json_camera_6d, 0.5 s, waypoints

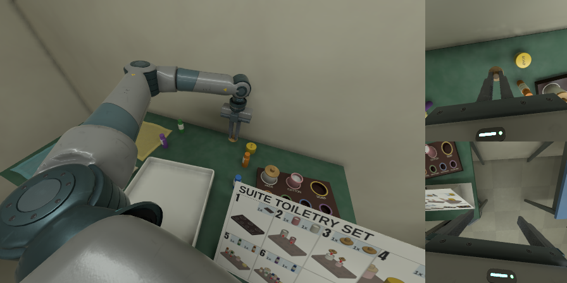R 571 248 78, 0 70 72, 82 41 -39, 128. L 103 -26 735, 0 69 72, 92 28 -27, 16. Base. Head 34 46. Camera 603, 0 -70 -72
{"right": {"position": [0.571, 0.248, 0.078], "rotation": [0.566, -0.592, 0.575, 0.825, 0.407, -0.393], "gripper": 0.128}, "left": {"position": [0.103, -0.026, 0.735], "rotation": [0.388, -0.668, 0.635, 0.922, 0.278, -0.270], "gripper": 0.016}, "base": [0.000, 0.000, 0.000], "head": [0.601, 0.800]}

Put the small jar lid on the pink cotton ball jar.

{"right": {"position": [0.572, 0.248, 0.078], "rotation": [0.566, -0.592, 0.574, 0.825, 0.407, -0.393], "gripper": 0.128}, "left": {"position": [0.167, -0.028, 0.648], "rotation": [0.387, -0.662, 0.642, 0.922, 0.276, -0.272], "gripper": 0.000}, "base": [0.000, 0.000, -0.001], "head": [0.598, 0.800]}
